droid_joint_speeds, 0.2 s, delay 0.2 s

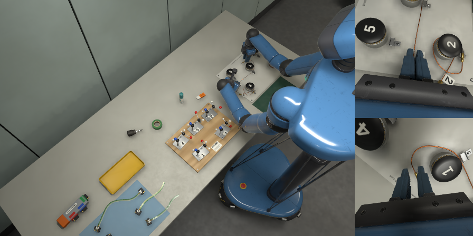R joints 16 26 66 0 -92 -77, 573 -356 30, 0 0 -100, -87 49 0, 19. L joints -27 19 63 46 -65 103, 492 -160 26, 0 -73 -68, -100 0 0, 7. Torso joints 745. Base. Camera -32 870 1608, 35 -33 -88, -72 -70 -3

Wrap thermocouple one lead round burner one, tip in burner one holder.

[0.00, 0.00, 0.00, 0.00, -0.01, 1.91, 0.80, 0.00, 0.00, 0.00, 0.00, 0.00, 0.00, 1.00, 0.000, 0.000, 0.000, 0.00]
